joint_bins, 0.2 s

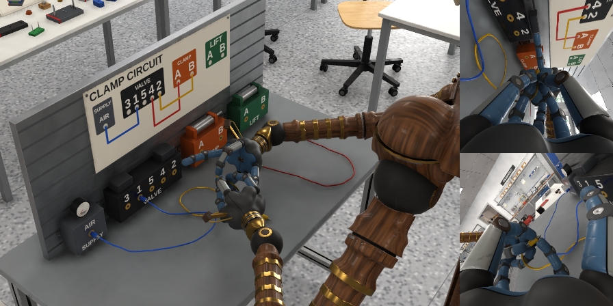R joints 42 44 -87 80 139 -51 83, 676 100 135, -1 100 0, 1 0 -100, 8, tips 0 -14 162, 116 0 177, 0 13 161, -116 0 177. L joints 88 47 -130 123 -48 -23 -61, 643 101 134, 87 -49 -8, 35 48 81, 7, tips 0 14 180, 10 1 182, 0 -13 180, -18 0 179. Torso joints 399. Base. Camera -217 1160 1286, 50 -62 -61, -78 -63 0

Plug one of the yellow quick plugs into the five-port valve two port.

128 128 128 128 128 128 128 0 128 128 128 128 128 128 128 128 128 128 128 128 128 128 128 128 128 128 128 0 128 124 126 125 128 125 128 134 126 132 128 126 128 128 128 128
